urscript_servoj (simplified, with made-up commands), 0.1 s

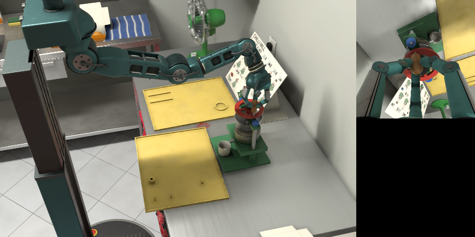R joints -2 63 44 -29 -83 -130, 700 -24 312, -2 4 -100, -63 78 5, 18, tips 0 -16 152, 16 9 152, -16 9 152. Torso joints 839. Base. Camera 178 -1266 1356, 13 75 -64, 98 -20 -4
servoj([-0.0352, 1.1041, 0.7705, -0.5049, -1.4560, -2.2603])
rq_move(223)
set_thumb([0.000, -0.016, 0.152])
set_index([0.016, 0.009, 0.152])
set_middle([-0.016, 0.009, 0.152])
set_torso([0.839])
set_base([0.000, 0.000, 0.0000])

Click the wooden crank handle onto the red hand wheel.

servoj([-0.0366, 1.1005, 0.7544, -0.5070, -1.4397, -2.2501])
rq_move(249)
set_thumb([0.000, -0.004, 0.147])
set_index([-0.001, 0.000, 0.143])
set_middle([0.001, -0.001, 0.143])
set_base([0.000, 0.000, -0.0002])
